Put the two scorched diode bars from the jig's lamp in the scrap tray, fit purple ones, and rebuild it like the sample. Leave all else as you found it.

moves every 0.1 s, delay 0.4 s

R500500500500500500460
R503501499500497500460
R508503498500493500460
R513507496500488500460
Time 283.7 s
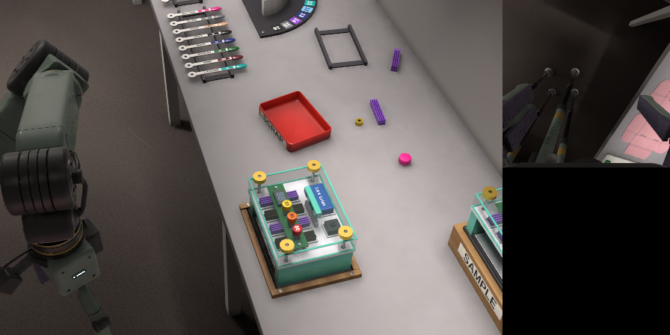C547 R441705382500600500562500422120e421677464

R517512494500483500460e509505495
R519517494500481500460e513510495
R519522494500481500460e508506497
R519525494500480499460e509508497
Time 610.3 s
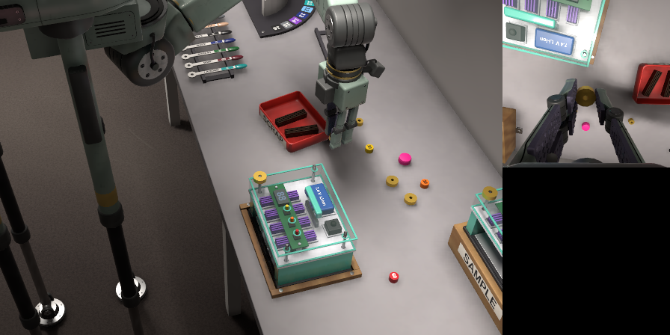C547 R538738498500600500449500586023e515689585

R488499494500484501500e505506496
R492500495499488501500e505507497
R496500497500494500500
hold
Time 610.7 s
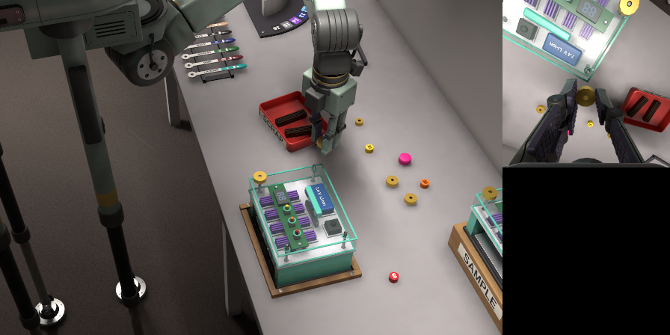C547 R532738494500600500427500568023e516689583

R500500500500500500500
hold
hold
hold
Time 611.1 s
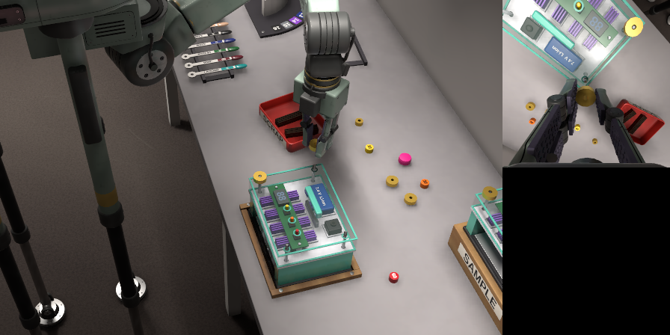C547 R529738493500600500418500557023e517690581

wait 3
R500506500
R500513500
R500519500
R500520500
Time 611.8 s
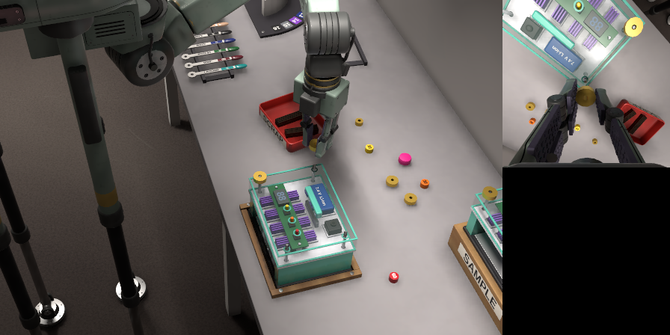C547 R529738493500600500418500557023e517690581

R500518500
R500515500
R500511500
R500506500
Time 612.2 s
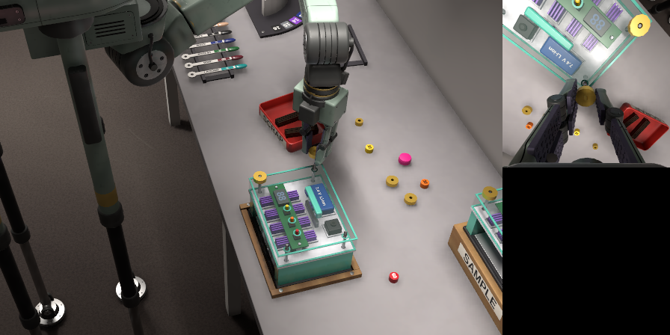C547 R529744493500600500418500557023e518692582

hold
hold
hold
R500502500
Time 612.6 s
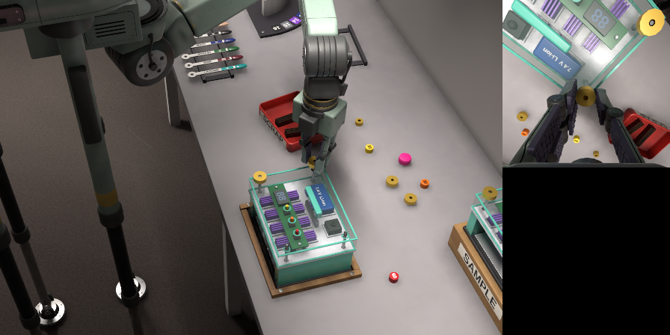C547 R529750493500600500418500557023e519694582

R500503500
R500504500
R500503500500503500500
R500501500500522500500e504511500
R500501500500543500500
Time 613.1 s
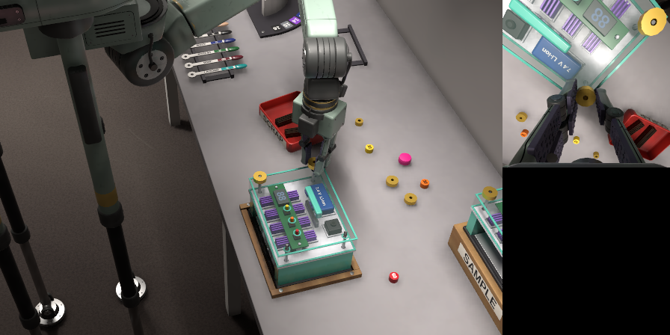C547 R529751493500600500418500557023e519695582

R500501500500553500500
R500501500500554500500e507520498
R500501500500555500500
R500501500500554500500e501504500
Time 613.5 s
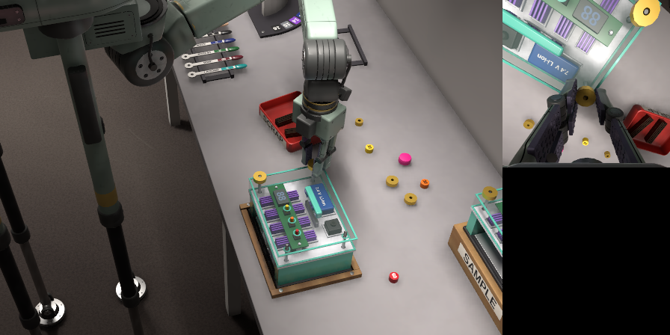C547 R529752493500600500433500574023e520697582

R500501500500555500500
R500501500500554500500e501504500
R500501499500556500500e500499500
R500501499500555500500
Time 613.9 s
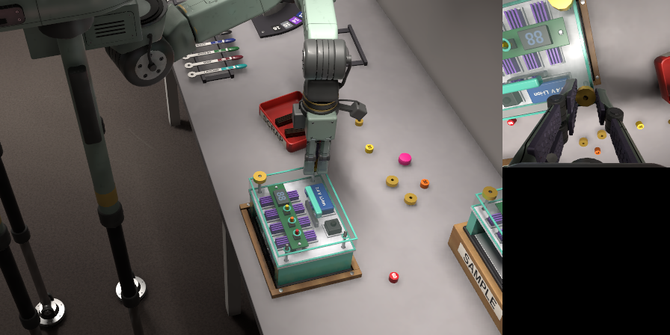C547 R529752493500600500506500600023e522705582

R500501499500554500500e500500500
R500501500500554500500e499497500
R500501500500556500500
R500501500500554500500e500500499
